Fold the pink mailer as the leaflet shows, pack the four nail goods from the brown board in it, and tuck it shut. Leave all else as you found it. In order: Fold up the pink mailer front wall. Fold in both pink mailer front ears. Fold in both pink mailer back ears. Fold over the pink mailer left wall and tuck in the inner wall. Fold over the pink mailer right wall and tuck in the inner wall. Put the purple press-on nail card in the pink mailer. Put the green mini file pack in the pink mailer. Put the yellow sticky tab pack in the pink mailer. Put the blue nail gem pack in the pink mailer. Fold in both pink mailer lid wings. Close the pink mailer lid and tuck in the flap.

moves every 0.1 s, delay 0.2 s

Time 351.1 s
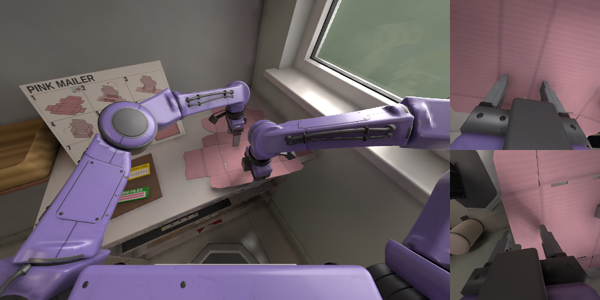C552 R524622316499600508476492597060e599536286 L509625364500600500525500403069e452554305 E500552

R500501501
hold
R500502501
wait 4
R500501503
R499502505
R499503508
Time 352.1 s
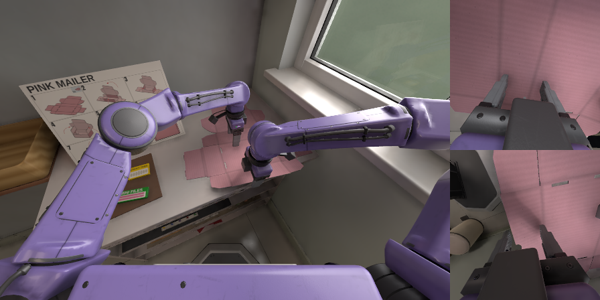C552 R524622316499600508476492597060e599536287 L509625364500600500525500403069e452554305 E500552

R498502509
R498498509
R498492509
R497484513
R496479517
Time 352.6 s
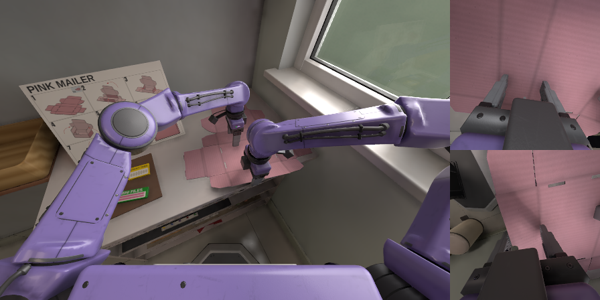C552 R523622318499600507475493597061e597537288 L509625364500600500525500403069e452554305 E500552

R495477522
R494479526e494498502
R493482530504500501500e494499503
R492485533508500502500e495500503
R492490532510500503500e497500502
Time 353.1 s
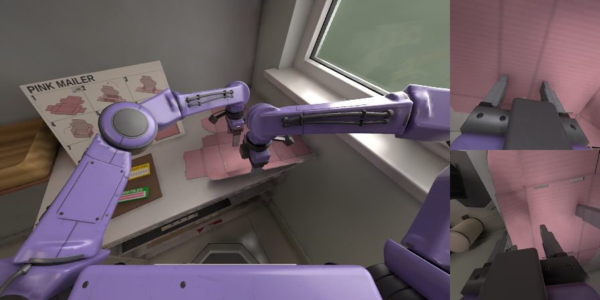C552 R522614323499600506475493597062e596535287 L509625364500600500525500403069e452554305 E500552

R493495529511500503487e498501502
R494500525511500503500e500502502
R495503521511500503476
R496508519511500503500
R496511518510500503482
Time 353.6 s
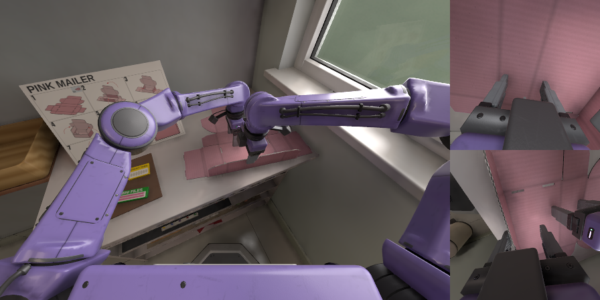C552 R520610333496598518476482595060e594535288 L509625364500600500525500403069e452554305 E500552

R496511516508500502500
R496510514506500501500
R497508511504500501500
hold
hold
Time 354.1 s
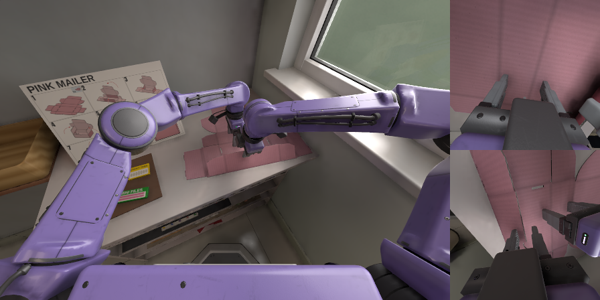C552 R518614339493596528476471593029e594536289 L509625364500600500525500403069e452554305 E500552

hold
hold
hold
hold
hold
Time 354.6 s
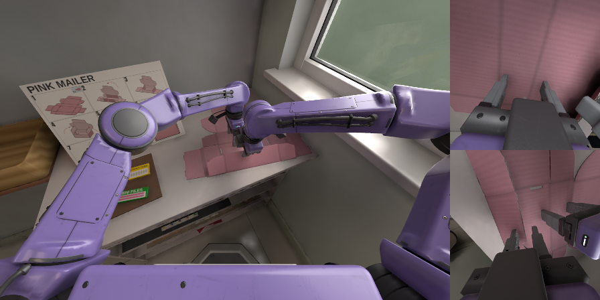C552 R518615339493595529476470592029e594536290 L509625364500600500525500403069e452554305 E500552

hold
R500500502
R501494496498500500500
R503489489494500499507
R504487483490500498500
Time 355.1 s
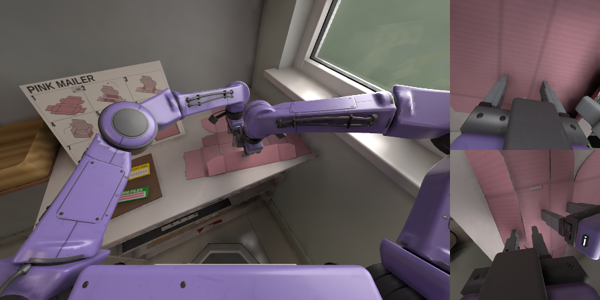C552 R518615339493595529476470592029e594536290 L509625364500600500525500403069e452554305 E500552

R505490479488500497524
R506496475487500497500e502498497
R507503472487500497500e503501498
R506505478490500497500
R504505487
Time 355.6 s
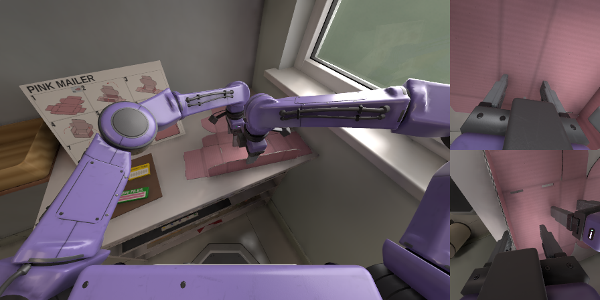C552 R520611332496599516476483596060e595534288 L509625364500600500525500403069e452554305 E500552

hold
hold
hold
hold
R504483494504503502500 L492487495501496500500
R509468488507508504491 L484469490502490499500e473471494
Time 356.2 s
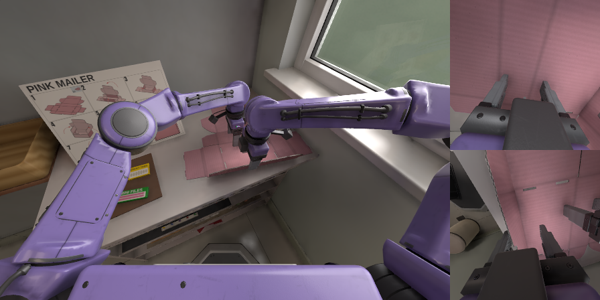C552 R521612327498600510475490596060e595534287 L509625364500600500525500403069e452554305 E500552

R516466489508520508500 L480459483504476496500
R522476493506533510497e529493468 L481461476506464494496
R527490501503542513500 L485474473507454492500
R529498507501546514500 L488485474507450492497
R530502509500548514500 L490490474507448491500
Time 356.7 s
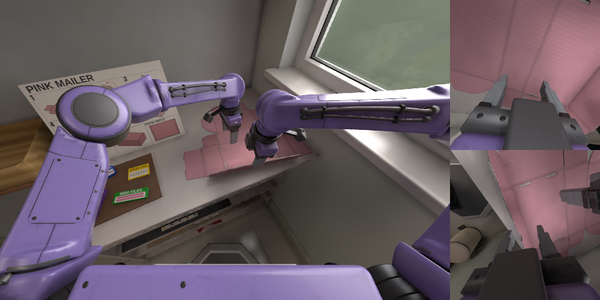C552 R525603324494598518493482598049e602531279 L504615360503600504543503410066e443543302 E500552

R530502507500548514500e521503475 L490491473507447491500
R530502507501548514500e521505475 L489491472507447491500
R531502507501548514500e520506475 L488492472507447491495
R531502508501548514500e517505476 L488493473507447491500
R531502508500549515497e519510479 L488492473508447491497
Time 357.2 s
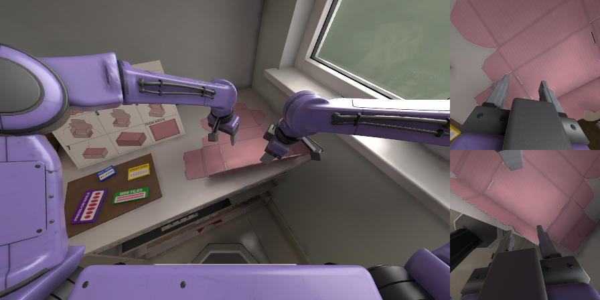C552 R537603327489596524556486581049e612532268 L500610349506598519591502459063e437524288 E500552

R531501508500549515500e523521483 L487492473508447491500
R532502508501549515500e525530486 L487492472508447491497e532474448
R532502508501548514500e525534488 L487493472508447491500e525482455
R533503508501548514500e521531488 L487493472508447492497e515487464
R532502508500548514500e518529489 L487493471507447491500e507490471
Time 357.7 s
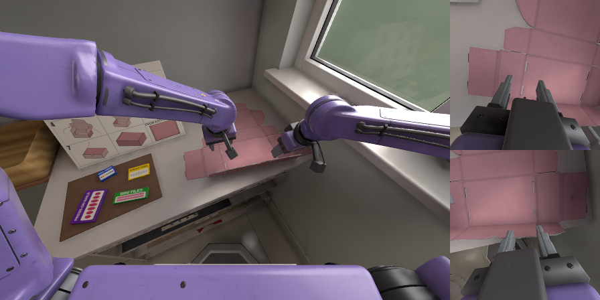C552 R549604330488594533596502529046e620538260 L495607338500595532595490529052e447510269 E500552

R532502508501549514500e515527489 L487493467507449492496e503492475
R532502508501549514500e513526490 L493496456506457493500e497492477
R531502507501547513500e511524491 L500499448505466495500e490494483
R523501505500534510500 L503501457503479497500e489496491
Le492498497
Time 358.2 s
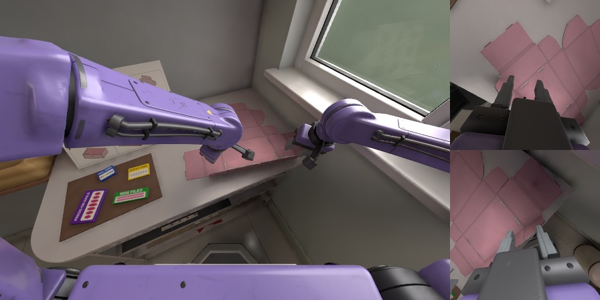C552 R562605333494592539591521465046e627550255 L491605325486592537553476581045e451506256 E500552

R505500501500508502500
L500501497
hold
L500500499500500500500
R500503499 L500503499
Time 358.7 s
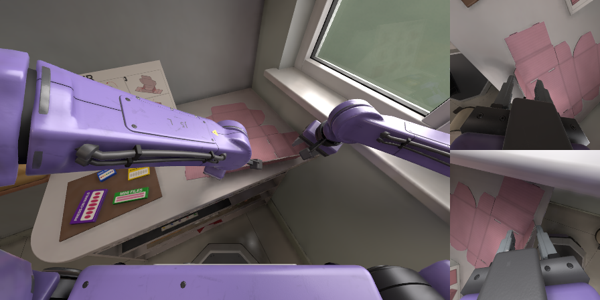C552 R568605334498591541575528440046e629554254 L491605315482591537537472589045e448505253 E500552

R499519498 L499520499
R499535497500501500500 L499536498e520506510
R498534499 L499534500e519506511
R498521503500500500482 L499520504500500499483
R495506508 L499505509
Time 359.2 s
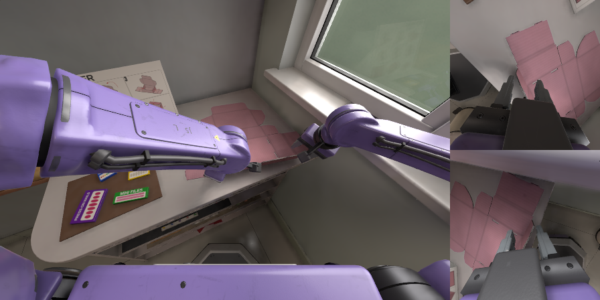C552 R568611334499591541574528439046e630556255 L491611314481591536537472589045e453506256 E500552

R493497512501500500472 L498498513500500500470
R490494513 L500495516
R491497513 L500497515
R493498509 L500498512
R495499506
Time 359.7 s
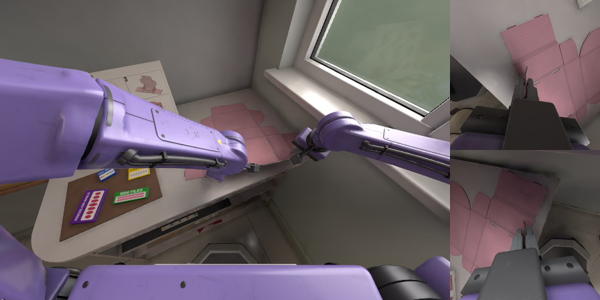C552 R566613337498591541574529439007e628553258 L492613318483591537536471589006e453507258 E500552

hold
hold
hold
R495499504499486495500 L504498507497514504500
R489498508498471490500 L507497513494529508500e480507525
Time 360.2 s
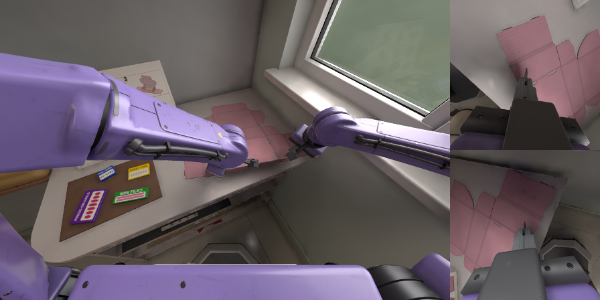C552 R564613339499591541574529439004e626549261 L491613321481591536537472589003e453507260 E500552

R481498511497455484500 L512497519491545512500e471512538
R476498511496445481500e486493524 L515498521489555514500e467519546
R472500508496438481500e485496525 L520499521488562515500e466525549
R471502504495434481500e486499525 L524500519487566514500e468530549
R471503499495432483500e487501523 L526502514488568513500e472534547
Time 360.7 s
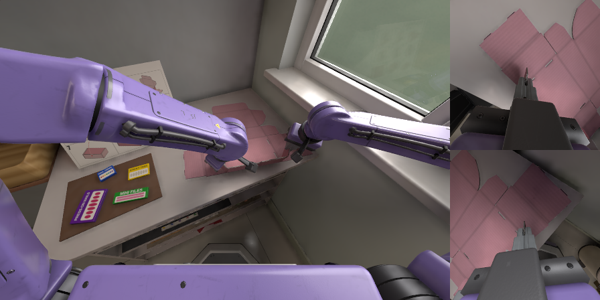C552 R560612342496592538595515472004e623547265 L494612325485593535570485570004e446510269 E500552

R473504494496431484500e490504520 L528503509489569512500e477535543
R475504488498430485500e495508514 L528503502492569512500e482534537
R479504483500431487500e499510509 L527503496495568512500e487532531
R484504480502437489500e502511504 L524503491497562510500e490528524
R488503481502446491500e504510501 L519503489498554509500e493523518
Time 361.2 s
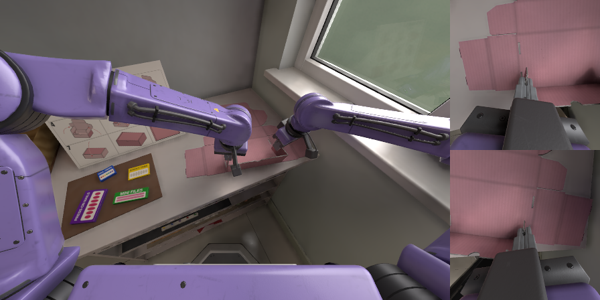C552 R549613342490596526581493558004e618547274 L504613330497596527599507486003e436523287 E500552

R493503486502463494500 L512502492498536506500e495516512
R495502493501479497500 L505501495499520503500
R496501497 L500500497
R495500499500496500500 L496500498500502500500
R493500499 L494500497
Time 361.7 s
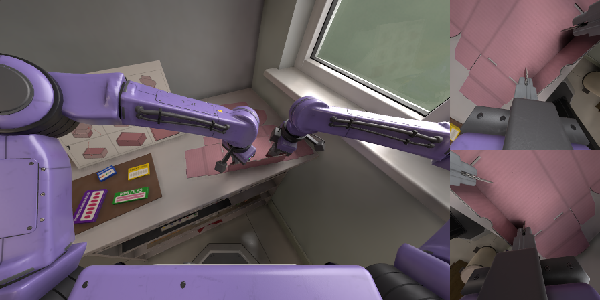C552 R544614335486597520527485595004e618551275 L511614327503597524569515429004e433531294 E500552

R492500499500498500500 L492499497500498500500
R491500499 L492500496
R490500499500498500500 L491500496500498500500
R490500498 L491500496500498500500
R490500498500498500500 L491500497
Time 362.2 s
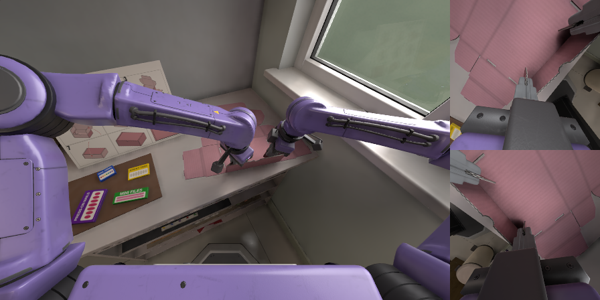C552 R541614335486597519523484596004e617550276 L509614326503597524568516428004e431530293 E500552

R491500499500498500500 L492499497500498500500
R492500499 L493499498
L495500498
R497500501499502501500 L496500499500496499500
R501499508499520504500 L491499504501479496500e499493494
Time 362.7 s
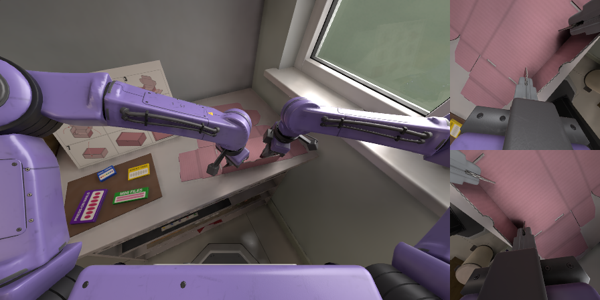C552 R538614334485597519521484597004e615549278 L505614325502597524570516430003e429529292 E500552

R506498515498541508500 L485497508503458493500e503483486
R513496518501559513500 L478495508508441490500e511471474
R519494517505568517500 L474494503513432488500e520461462
R524494512508571521500e517499475 L472493497517430486500e528457452
R526494507509567522508e519503473 L473493492519433486508e533459448
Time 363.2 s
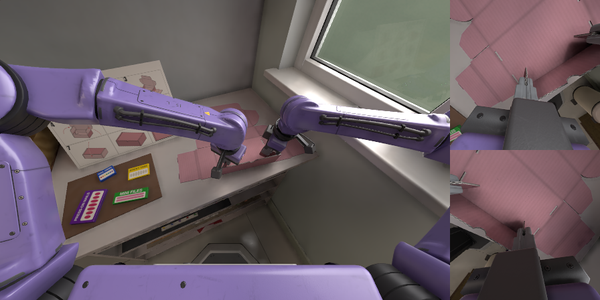C552 R539613338486596523552488585004e614547278 L501613326499596527590512458004e429525288 E500552

R522494503506553519500 L478493492515447488500e526470457
R515490503503536513526 L485489495509464491527
R508476507499519507500 L489476501503481494500
R503465514496507502504 L490465510498492495504
R499473529490499499500 L485473524491501495500e460510512
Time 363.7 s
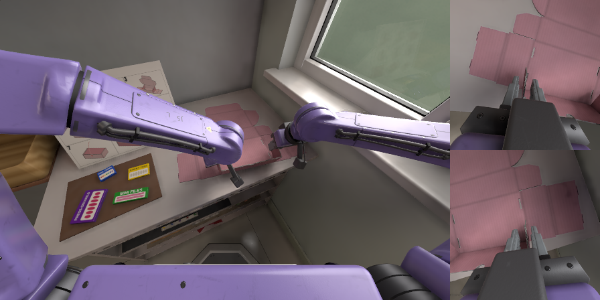C552 R547610342488590542599505516038e620546269 L491610325486590541591495541038e438510270 E500552

R497492544485494497505 L478492538486506494505e453526532
R496511556480491497500 L471512549481509493500e452539545
R495521563479490497505 L467522556480510492505e456546547
R495523564478489497500 L466525556480510491500e464550545
R495525561479489497508 L467526553481510491508e473552541
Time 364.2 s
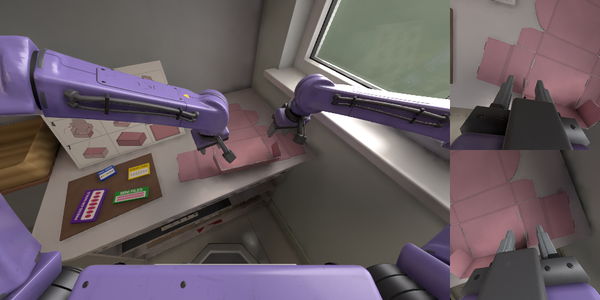C552 R548603353490595529599506516047e611541278 L486603334493595530591494541047e426516277 E500552

R495534551483491497500 L471535544484509492500e484550536
R495542539487493498500 L477543535487507494500e492545531
R498536523 L486536521e498531521
R500522511 L494521510
R501508503499499500500
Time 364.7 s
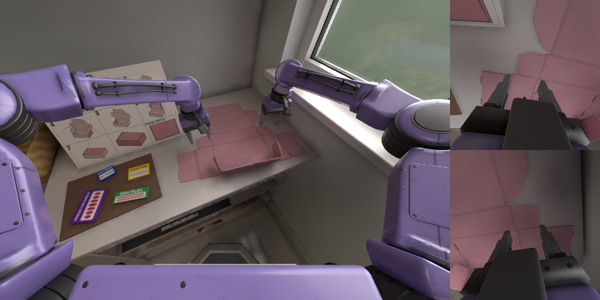C552 R546617376492600499596508528060e585553302 L474617354507600504595492530060e416538294 E500552

hold
L500500500500500500500
hold
hold
hold
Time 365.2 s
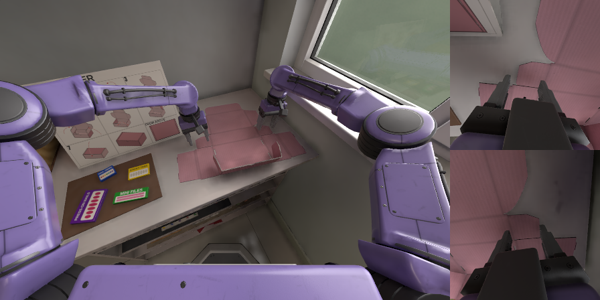C552 R546620378492600497595508529060e583555303 L473620356508600502595492529060e415539295 E500552

hold
hold
R500498499 L500499499
hold
hold
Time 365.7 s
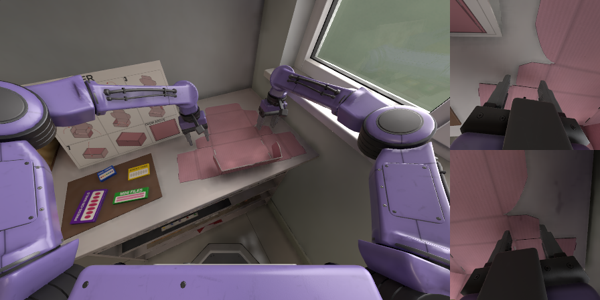C552 R546620378492600497595508529060e583555303 L473620356508600502595492529060e415539295 E500552

hold
hold
R504507500500502500500 L503507504500502500500
R508513499500503500500 L505513507500503500500
R508517499 L506516507
R504515499 L505515505
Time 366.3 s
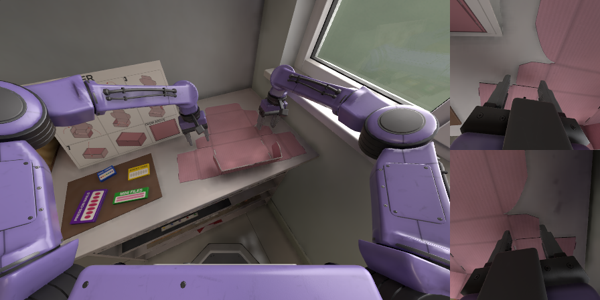C552 R546620378492600497595508529060e583555303 L473620356508600502595492529060e416539295 E500552

R499510499 L505510502
R495505498 L505505501
R494502498 L506502501
R493501499500500500500 L507501501
R495499499 L506498502
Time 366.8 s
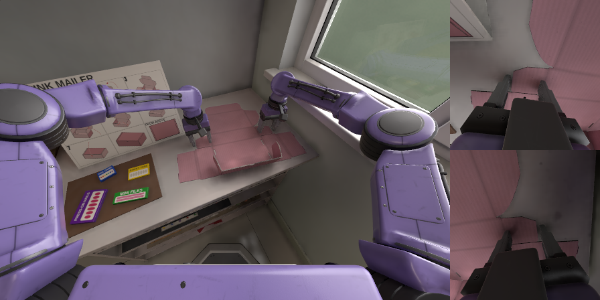C552 R547625378492600498596508526060e585556303 L475625358507600502596492526060e419542298 E500552

R495495499 L504495502
R495488499 L504488502
R493481498e499495499 L506481501
R490476497e498492498 L510476501
R487475496e497492499 L513475502
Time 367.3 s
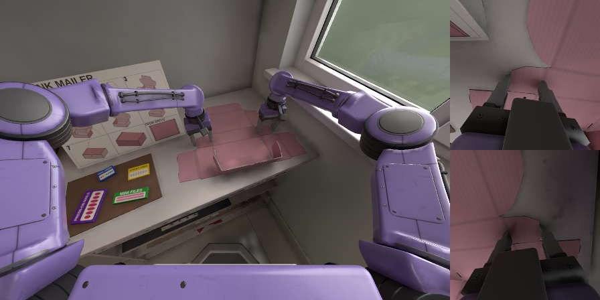C552 R546624377493600498596507526061e584555303 L476624358506600501596493526061e420542298 E500552

R485478496 L515477503
R484482496 L516481504
R486489497 L514487503
R489494498 L511493502e503502501
hold
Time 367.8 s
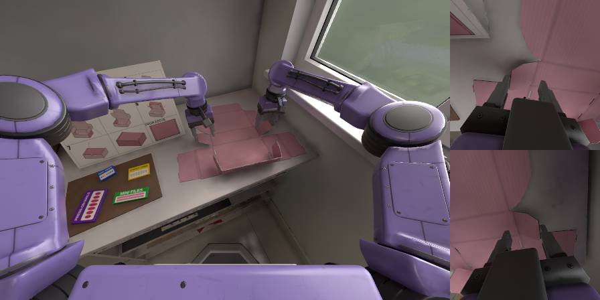C552 R543615377494600498596506526061e583552302 L479615359506600501596494526061e423539297 E500552

R496502500 L503502500
R503508501 L496508498
R510515503 L490515497
R516524505 L484523495
R518529505 L482528495
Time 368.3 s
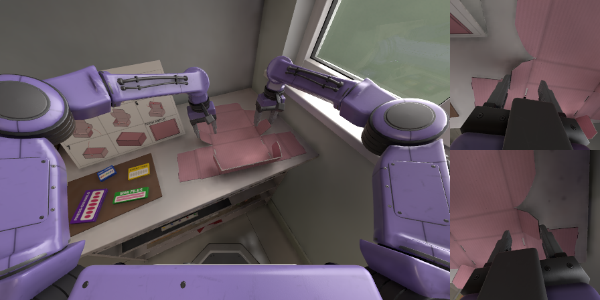C552 R542613376494600498596507526060e582551302 L480613360506600502596493526061e423539297 E500552

R514524504 L486523496
hold
L497505498
hold
hold
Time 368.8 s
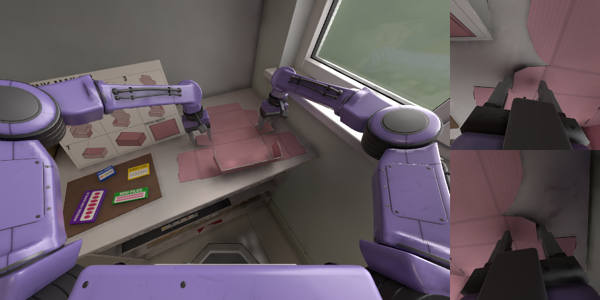C552 R547621377492600498596508526060e585555302 L475621358508600502596492526060e418540296 E500552

hold
hold
hold
R498500499500500502500 L502500501501500498500
R495501499499500504500 L505501502501500496500
R493502498499500504500 L508502503501500496500
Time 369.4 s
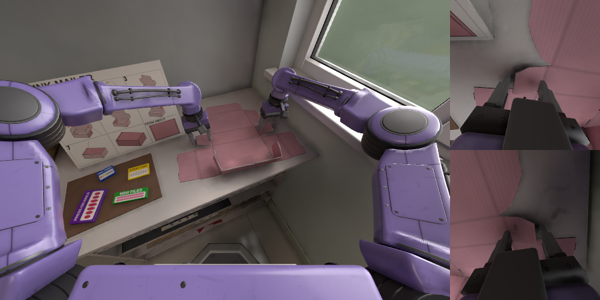C552 R548622378492600498596508526060e585555302 L475622358508600502596492526060e418540297 E500552

R492502498 L509502502
R493499499 L507499502
R494494499 L506494501
R492487498 L508487502e503499501
R488482497 L512482503
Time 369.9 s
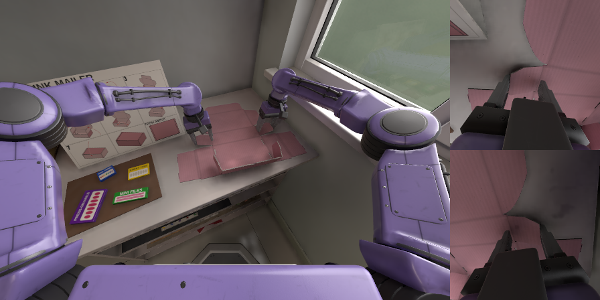C552 R546622377489599497596512526060e585556303 L477622358511599503596489526060e418541297 E500552

R483480495 L517480504
R479480494e494492500 L521480505501500499500
R476482493499500503500 L525481507501500497500
R473484493498500505500 L528484507502500495500
R473489493498500507500 L528488507502500493500
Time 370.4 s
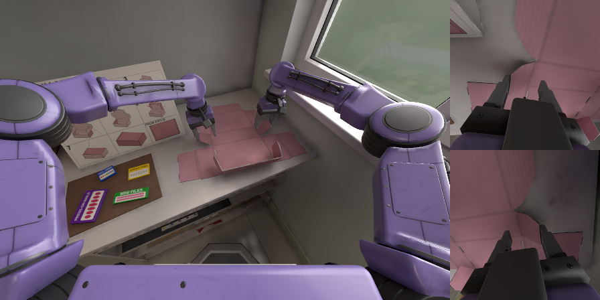C552 R542616376489599497596511526060e583553302 L481616360511599503596489526060e421540298 E500552

R474492493498500509493 L526492507502500491493
R477497494498500509500 L522497506502500491500
R481502495497500509486 L518502505503500491486
R484507496497500509500 L516507505503500491500
R485511496497500509487 L515511504503500490487
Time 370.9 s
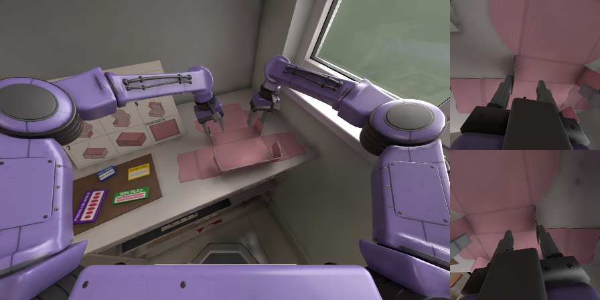C552 R532611373481598495595520525053e582552302 L491611362519598505595480526053e425540299 E500552

R486515496498500509500 L514515504503500491500e493514505
R485517496498500509500 L515517504502500491500
R487519496 L513518504
R490517497 L511517503
R494513498 L507512502
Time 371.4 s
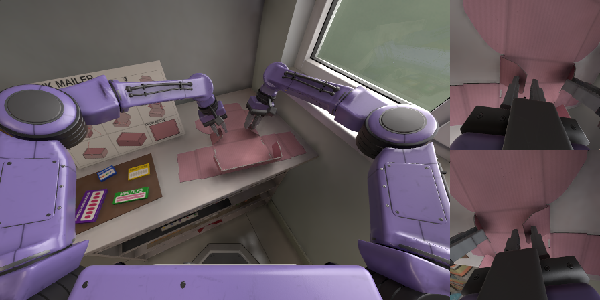C552 R526615372469595492592532525026e583555303 L497615364531595509591468525026e423544300 E500552

hold
L501503500
hold
hold
hold
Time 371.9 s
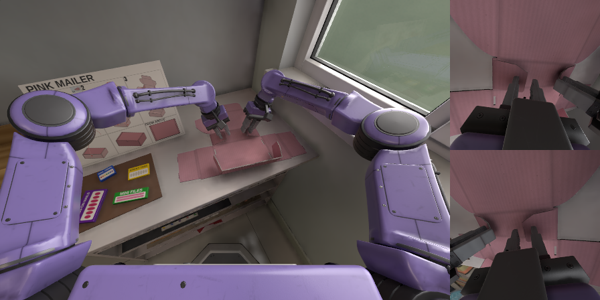C552 R523620371466594491591535524026e583557304 L500620365533594509591465525026e424547302 E500552

hold
hold
hold
R501498500 L499498499
R507489502501500498500 L493489498500500502500
R514479504501500495500 L486479496499500505500
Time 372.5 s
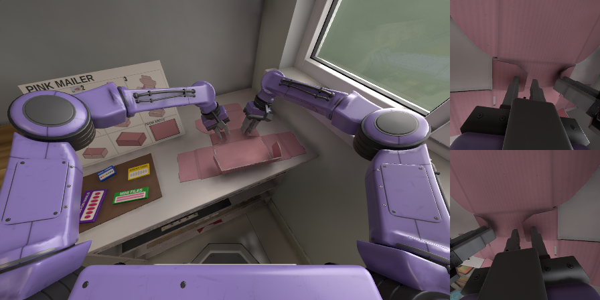C552 R523620371466594491591535524026e583557304 L500620365534594509590465525026e424547302 E500552

R518474505502500492500e499487496 L482474495498500508500
R521476505503500489524e497486497 L479476494497500511524
R530484508504500484500e496487497 L469484492496500516500
R540491511505500480500e495487497 L461491490495500520500
R534496509504500483500 L466496491495500517500
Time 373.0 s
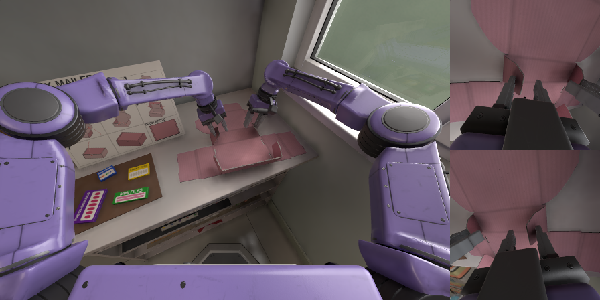C552 R529612373475596493593526525050e583554303 L494613363525597507593474525050e424543299 E500552

R521498506
hold
R503500501
L499500500
hold
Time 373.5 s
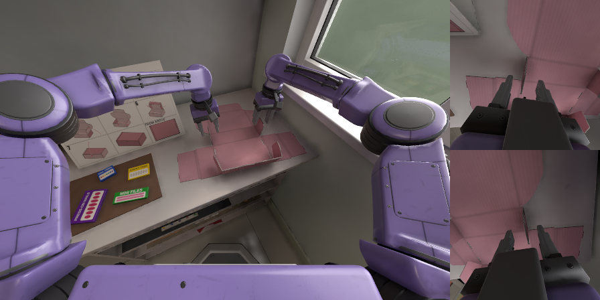C552 R538611375491600497596509526050e581550302 L484611360509600502596491526050e425538297 E500552

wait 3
R500501500 L500501500
hold
hold
R499516503493499498500 L499485496497500501500
R498528505486498497492 L498470491492501501497e503495498
R498528505486498498500 L497461484485501502500e509496499
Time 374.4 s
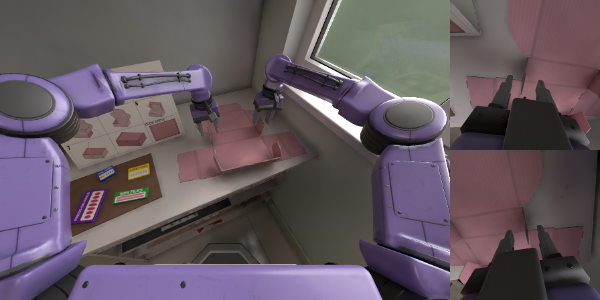C552 R538611375491600497596509526050e581550302 L484611360508600502596491526050e425538297 E500552

R497518503491499499500 L496465478480501503492e513500502
R499507501497500500492 L497476481483501502500e513501503
L499486487489501501500e509501502
R500499499500500500492 L500494494e505501502
R500500500
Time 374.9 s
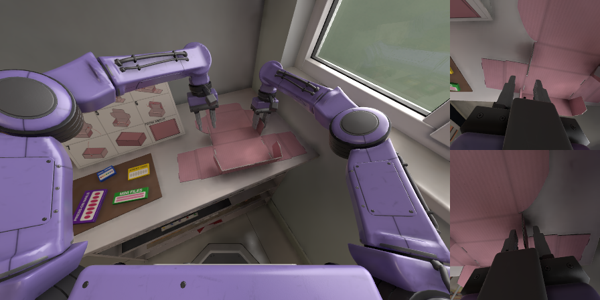C552 R538619377494598484596510526034e570559307 L483599354506598483596499526040e428537297 E500552

R499500500500500499492
R500500500
R500500500500500500492
hold
R500500500500500500496
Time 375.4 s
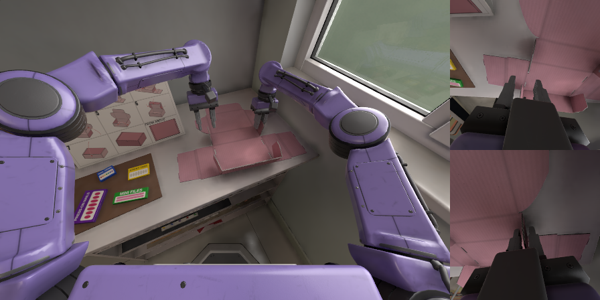C552 R538619377494599484596510526010e570559307 L483598354506598480597499526040e429537297 E500552

hold
R500500500500500500497
hold
hold
hold
hold
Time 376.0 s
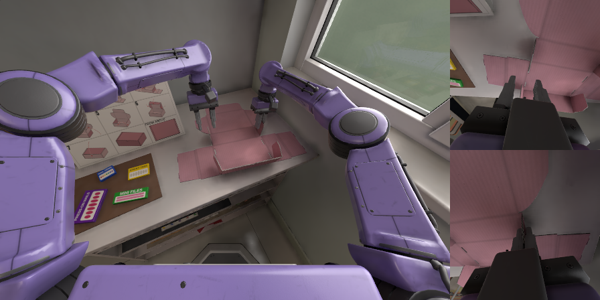C552 R538619377494599484596510526006e570559307 L483598354506598480597499526040e429537298 E500552

R501498498508500502500 L500501501497501499500
R502495496516500504500 L501502502493502497500
R502493494523500506500e562470475 L502503503490503495500
R502493492526499507500e563475471 L503503503490504494497
R502493491527499508500e559481469 L503504503490504494500
R501494491527499508500e553486468 L503504504490503494500
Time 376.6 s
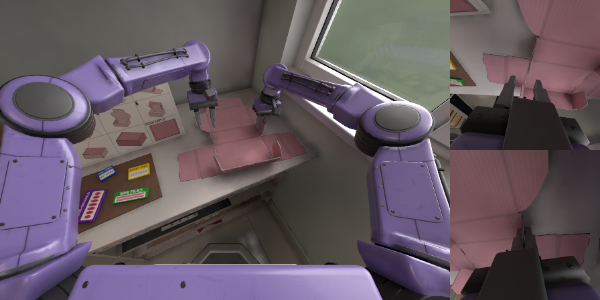C552 R539618376490600500596509527006e580553303 L483599354509596473597498524039e431540299 E500552

R501495491527499508500e548492468 L503504504489503494500
R501495490527499508500e544497469 L503503504490503495500
R501496490527499507500 L502502503492503496500
R501497489525499507500 L501501501496502498497
R500498491518499505500 L500501500498501499497
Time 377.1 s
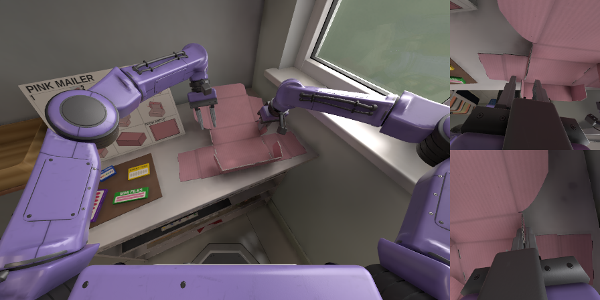C552 R540615373481591536595508530006e601548291 L484600356514590459598493520037e436548303 E500552

L500500500500500500497
hold
hold
hold
hold
